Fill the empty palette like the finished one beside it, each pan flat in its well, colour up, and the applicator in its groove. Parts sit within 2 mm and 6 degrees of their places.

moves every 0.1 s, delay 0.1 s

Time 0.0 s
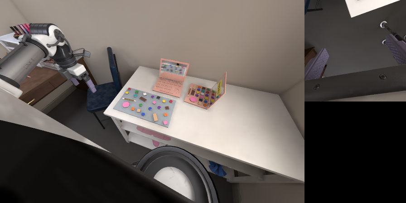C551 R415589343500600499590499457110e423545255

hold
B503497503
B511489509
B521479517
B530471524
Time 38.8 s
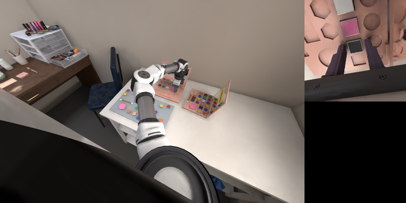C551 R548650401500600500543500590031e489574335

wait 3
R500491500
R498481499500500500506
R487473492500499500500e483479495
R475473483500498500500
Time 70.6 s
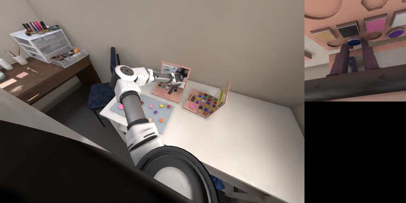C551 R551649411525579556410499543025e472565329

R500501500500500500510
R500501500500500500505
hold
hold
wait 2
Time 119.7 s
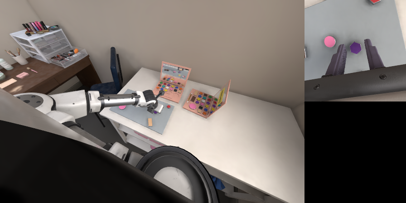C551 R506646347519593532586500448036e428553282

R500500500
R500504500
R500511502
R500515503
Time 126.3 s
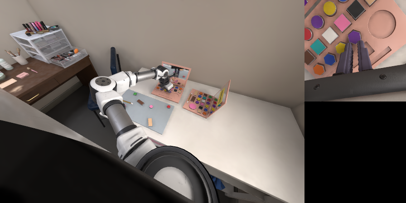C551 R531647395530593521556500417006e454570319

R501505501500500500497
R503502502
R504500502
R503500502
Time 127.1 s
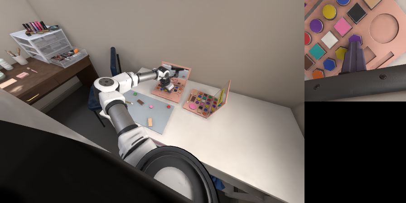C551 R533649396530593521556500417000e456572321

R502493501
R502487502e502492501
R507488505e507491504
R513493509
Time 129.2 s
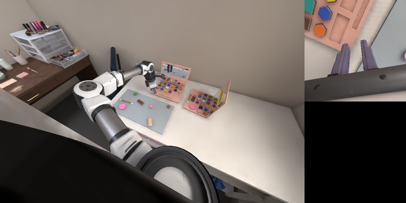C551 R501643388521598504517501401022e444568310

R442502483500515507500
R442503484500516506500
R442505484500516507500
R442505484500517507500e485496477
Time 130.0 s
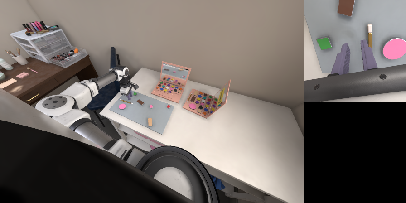C551 R455646375504600499472500404022e430566291

R482502495501506502500
hold
hold
R501500501
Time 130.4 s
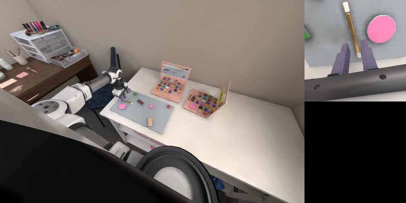C551 R445647372500600500463500407022e427565287

hold
hold
R501505499
R501510498500499500500
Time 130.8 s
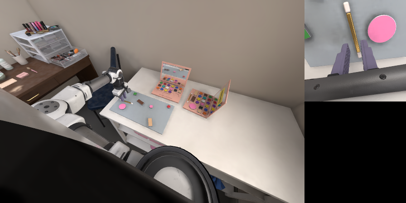C551 R445647372500600500463500407022e428565287

R501512498
R500510499
R500506500
R500503500
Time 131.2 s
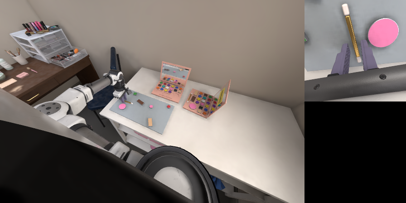C551 R446650371500600500464500407022e427568287

hold
R500500500500500500495
hold
hold
hold
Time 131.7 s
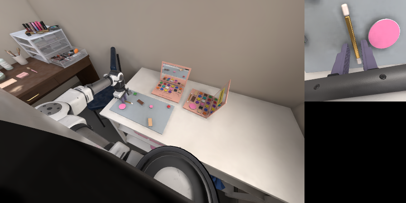C551 R446651371500600500464500407022e427568287

R500500500500500500495
hold
R500500500500500500496
hold
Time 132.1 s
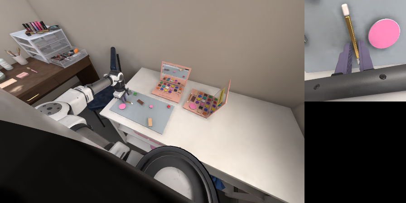C551 R446651372500600500464500407009e427568287

R500500500500500500497
hold
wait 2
R500491500
R502481500
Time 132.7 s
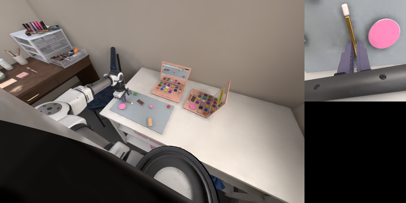C551 R446651372500600500464500407007e427568287

R512473502e503483502
R525473504500501500500e506482507
R540481508e510487515
R548491509499502500500e513494521
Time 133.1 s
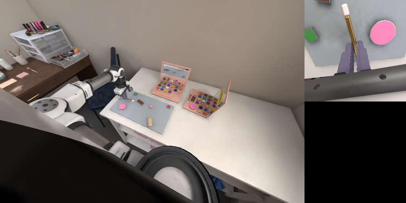C551 R450642372500600500463500407007e428563288

R553497510e515497524
R554499510500502500500e517498526
R555500510e518500526
R554501510500502499500e520502527
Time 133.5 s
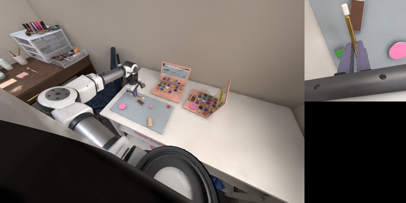C551 R471640376500600500461500408007e434561297

R554503509e522502527
R553505509
R554505509500501500500
R553506510500502500500
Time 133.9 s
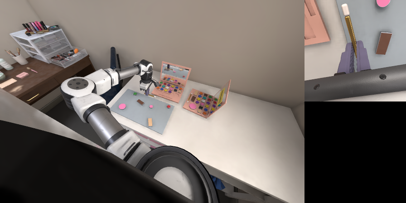C551 R492641380500600500460500408007e443561308

R552508510e531506528
R550510509500502500500e531505525
R541510507e527505520
R528510505
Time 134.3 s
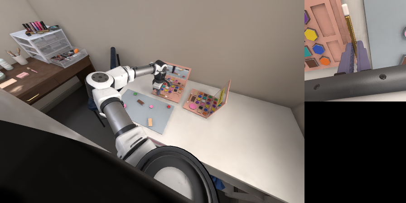C551 R513644384500600500458500409007e455564320

R514506503
hold
hold
hold
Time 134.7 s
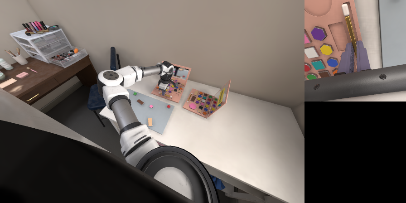C551 R521646386500600500457500410007e461566323

hold
R499504499502501503500
R498507499503502505500
R499508499
R500507500
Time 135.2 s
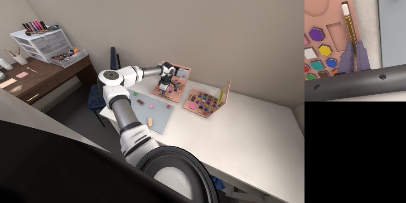C551 R521648386496600502456500410007e461566324

R500505500500500501500
R501502500
R502501499500500500500
R502502499
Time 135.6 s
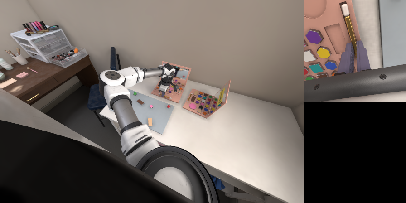C551 R521649386495600502455500411007e462566324

R501503500499500498500
R500504500499500498500
R500504500499500497500
R500503500499500498500
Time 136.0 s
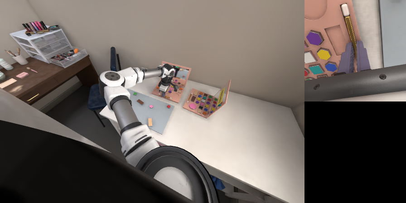C551 R521650385497600501455500411008e461568324

R500503500
hold
R500501500500500500500
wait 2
R500497500
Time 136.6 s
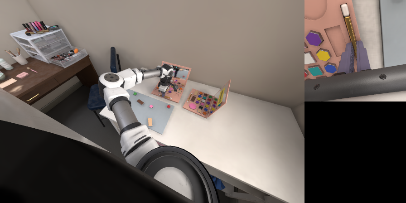C551 R521651386500600500455500410007e461569324

R499493500
R499492501501500502500
R498495502503499504500
R499501501502499504500e505491502
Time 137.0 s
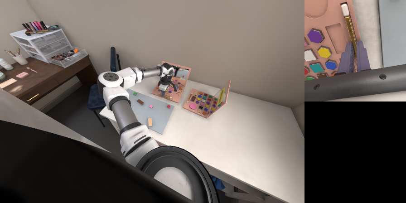C551 R521648386498600501456500410007e461568323

R500505500501500502500
hold
R501502500
R501500500
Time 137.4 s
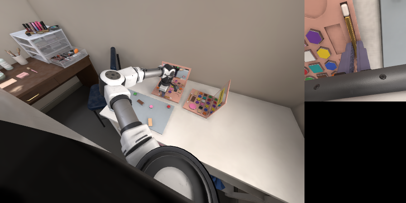C551 R521650386495600502456500410007e462566324

R502501499
R501502499499500498500
R500503499498500497500
R499503500498500497500
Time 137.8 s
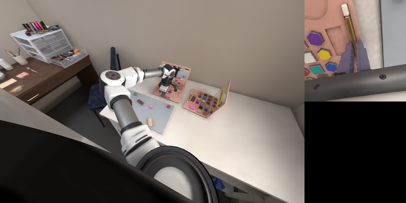C551 R521650386497600502456500410007e462567324

R500503500499500498500
R500502500499500498500
R500501500
hold
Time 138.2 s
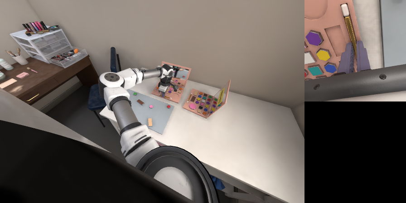C551 R521651386500600500456500410007e461568324

R500502500500500500500
hold
R500501500500500500506
hold
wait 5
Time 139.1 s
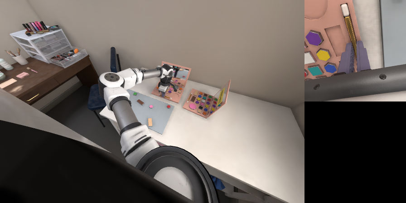C551 R521651386500600500456500410007e461568324

hold
R500500500
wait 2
R500491500
R499481498500499500540
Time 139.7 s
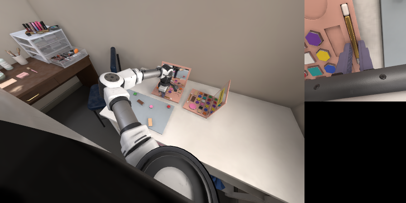C551 R521651386500600500456500410013e461569324

R495473489500495500540
R490473478500490500540e481479484
R484480465500488500540e474477477
R481490456500488500540e470480472
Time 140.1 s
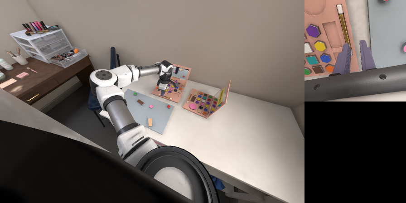C551 R518641380500600500464500407026e457563320

R479497451500488500535e469484469
R479499451500488499500e470486467
R479501451499488499500
R479504451499488499500
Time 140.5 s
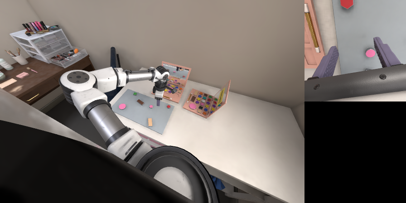C551 R510640360500600501480501402068e445556308

R479505451499488500500e475490464
R479507451500488500500e477491463
R479509452500488500500e480492463
R481511455499489500500e481495465
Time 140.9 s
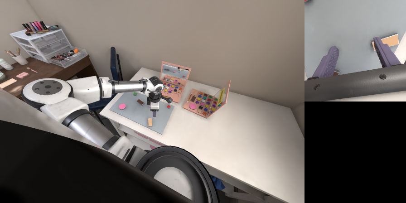C551 R502642340500600501497501400068e434552294

R484510464499491500500e487497472
R489509474499494500500e490500480
R494506486500497500500e495500489
R498502495500499500500
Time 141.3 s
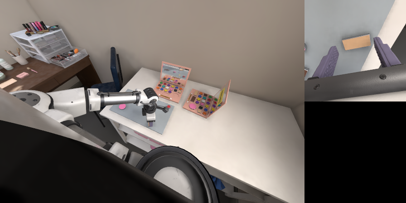C551 R496646327500600500509500400068e428551282

R500500500
hold
hold
R500506501
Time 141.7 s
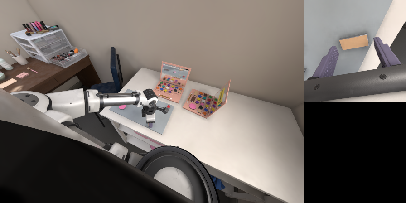C551 R496647326500600500509500400068e428551281

R499511502
R499513502
R499511501
hold
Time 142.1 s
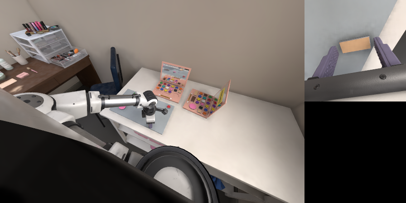C551 R495651327500600500509500400068e428553282

R500502500
hold
R500500500500500500488
hold
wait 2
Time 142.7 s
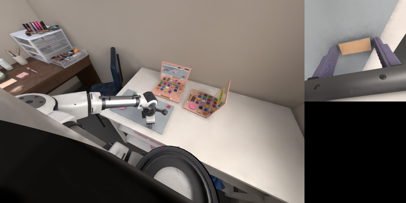C551 R495652327500600500509500400066e428554283

hold
R500500500500500500497
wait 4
R499491500500500500495
R500481503500499500500
R502473514500491500500
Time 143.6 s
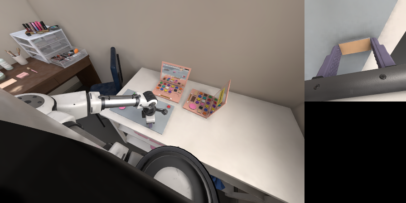C551 R495649327500600500509500400058e428554282

R506473529500482500500e510487513
R510481544499477500500e516493528
R513492554499477499500e520502538
R513499558500478499500e522509541
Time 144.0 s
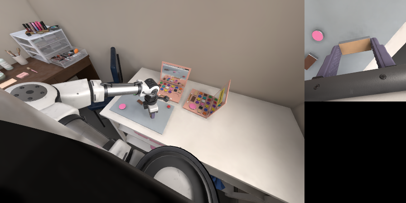C551 R498640340500600500533500406058e431549287

R513501558500478500500e524510540
R513502558500477500500e526511539
R513503559500477500500e528512538
R513505558500478500500e530515537
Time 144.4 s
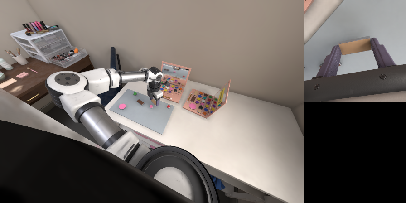C551 R503640363500600499561499420058e441553303

R513507558501478501500e533517536
R513510557501478501500e535518534
R512512555501478501500e537519532
R509513545500482500500e532518525
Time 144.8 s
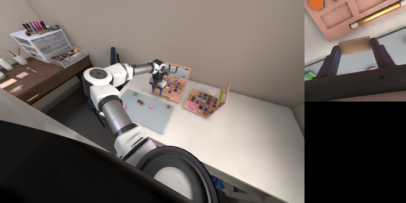C551 R509643387500600499582500443058e454560317

R506511533500487500500e525515518
R503507518501493500500e514506509
Re505501503
hold
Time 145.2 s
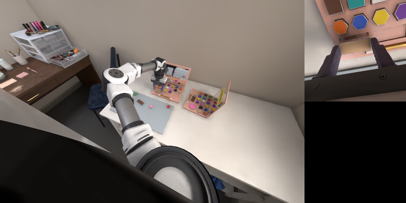C551 R511646399500600500590500457058e464565325

hold
hold
R500506500
R500510500
R500512500
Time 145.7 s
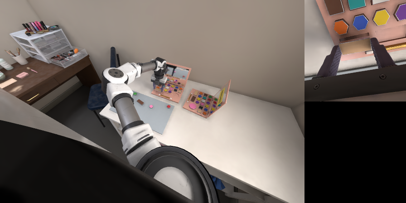C551 R511647399500600500590500456058e464565325

R500508501
hold
hold
R500501500
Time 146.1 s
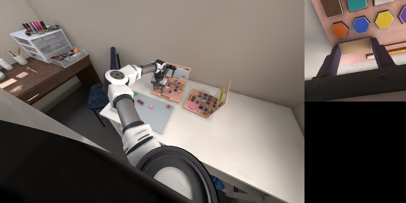C551 R511650399500600500590500456058e465567326

hold
hold
R500501500500500500510
R500501500500500500505
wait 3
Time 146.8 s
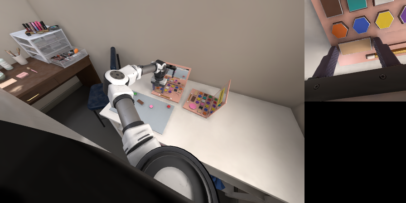C551 R511650399500600500590500456068e465567326

hold
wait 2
R500491500
R498481498500500500506
R489472492500503500500
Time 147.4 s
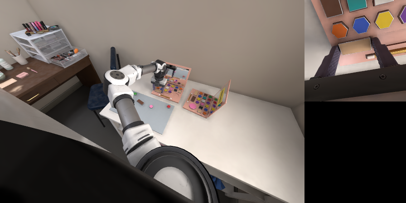C551 R511649399500600500590500456063e465567326

R478472483500507500500e477479483
R467481474500509500500e467480474
R460492467500509500500e462486469
R456503464500508500500e460493465
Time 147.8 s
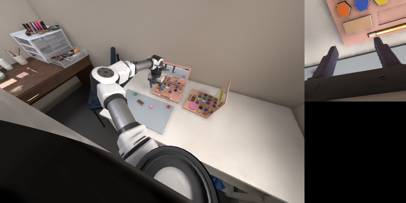C551 R504640393500600501586500450069e456560319

R456507464500508500500e463495464
R457511465499508500500e467499465
R459513467499508500500e471500466
R467513473500507500500e477501471
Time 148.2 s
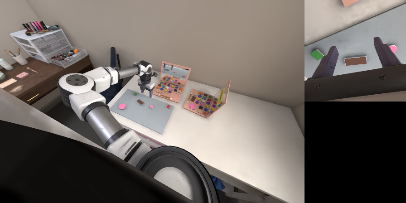C551 R486642378500600500580500440069e441557305

R476511481500505500500e485502480
R488506490e492501489
hold
hold
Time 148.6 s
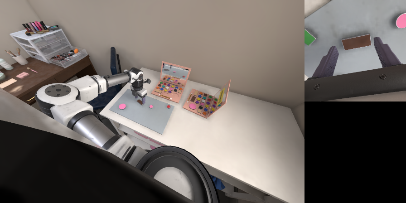C551 R476647369500600500576500435069e434558296

hold
R501505499
R502510499500501500500
R502512499
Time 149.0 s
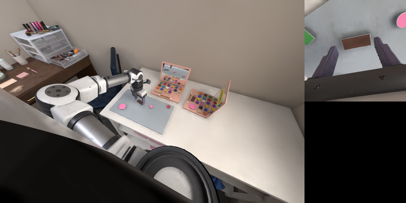C551 R476648369500600500576500435069e434558296

R501509500
R500505500
hold
hold
